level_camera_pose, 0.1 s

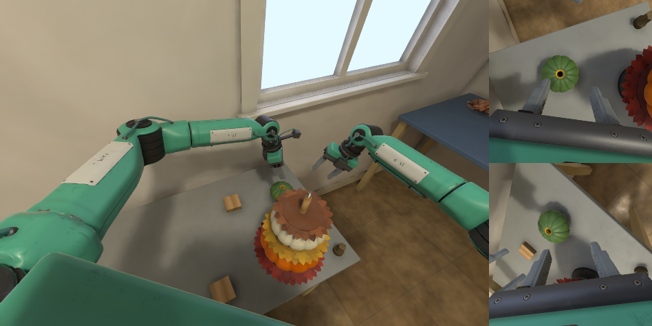R 308 586 512, -38 92 8, 86 39 -33, 61. L 149 587 523, 37 92 -8, -11 -4 -99, 61. Base. Camera 792, 0 72 69, 100 0 0
R577647378462592508586539467061 L537647381537592492489496401061 B500500500

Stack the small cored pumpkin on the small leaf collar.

R570659379458590511589543483061 L532659385542590490481498402061
